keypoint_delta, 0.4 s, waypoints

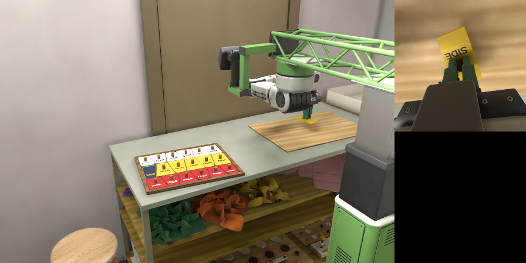R 588 683 1766, 0 100 1, 90 0 43, 12. Base. Camera 762, -1 39 92, 100 3 0

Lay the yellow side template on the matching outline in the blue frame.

R367500427516500495483501499 B500500500
